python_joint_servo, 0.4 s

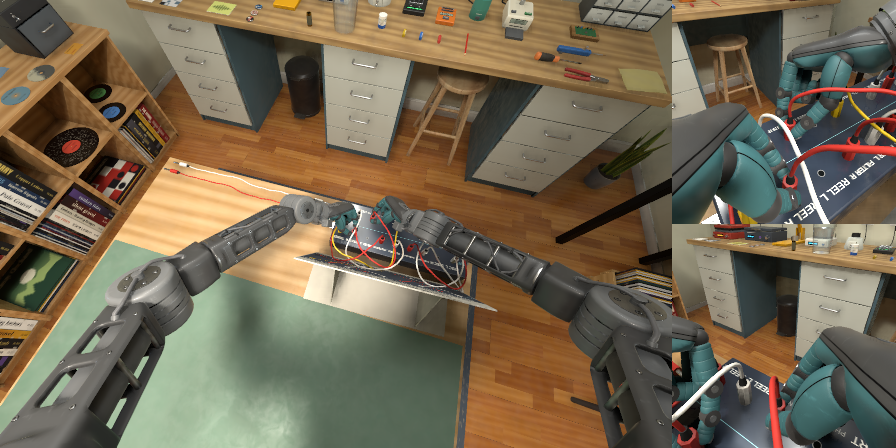R joints 51 39 -88 77 37 -15 77, 602 -122 71, 2 53 -85, 100 1 3, 1, tips 18 35 124, 16 57 125, 7 45 63, -10 43 55. L joints 52 15 -82 56 96 -33 -1, 557 -54 70, -35 -41 -84, -83 56 8, 1, tips 16 -35 124, 17 -57 125, 6 -45 62, -11 -43 55. Torso joints 516. Base. Head 0 65. Camera 222 0 838, 42 0 -91, 0 -100 0
right.servo_j([0.892, 0.681, -1.531, 1.338, 0.646, -0.264, 1.341])
right.gripper.move(0.001)
right.move_thumb(0.018, 0.035, 0.124)
right.move_index(0.016, 0.057, 0.125)
right.move_middle(0.007, 0.045, 0.063)
right.move_ring(-0.010, 0.043, 0.055)
left.servo_j([0.914, 0.261, -1.435, 0.985, 1.672, -0.578, -0.018])
left.gripper.move(0.001)
left.move_thumb(0.016, -0.035, 0.124)
left.move_index(0.017, -0.057, 0.125)
left.move_middle(0.006, -0.045, 0.062)
left.move_ring(-0.011, -0.043, 0.055)
torso.move(0.516)
base.move(0.000, 0.000, 0.000)
head.move(-0.001, 1.136)

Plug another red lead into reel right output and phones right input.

right.servo_j([0.916, 0.683, -1.562, 1.347, 0.637, -0.277, 1.374])
right.gripper.move(0.000)
right.move_thumb(0.020, 0.069, 0.107)
right.move_index(0.023, 0.024, 0.107)
right.move_middle(0.007, 0.045, 0.062)
left.servo_j([0.921, 0.271, -1.448, 1.007, 1.654, -0.581, 0.017])
left.gripper.move(0.000)
left.move_thumb(0.019, -0.069, 0.108)
left.move_index(0.023, -0.025, 0.108)
left.move_ring(-0.011, -0.043, 0.056)
torso.move(0.513)
head.move(0.001, 1.135)
